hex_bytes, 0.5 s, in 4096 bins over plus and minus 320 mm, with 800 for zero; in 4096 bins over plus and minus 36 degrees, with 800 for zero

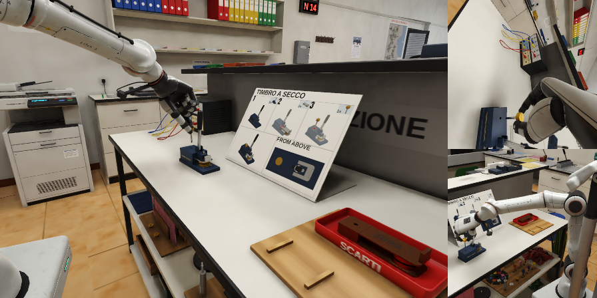R -128 188 885, 49 87 0, 6 -3 100, 8, tips 22 47 176, 22 87 178, 10 64 89, -14 61 80, -31 59 73. Base. Camera 323, 0 29 96, 100 1 0

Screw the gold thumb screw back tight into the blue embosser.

8187F98287DF80A814FFF800800800800800800800800800800800800800800800800800800
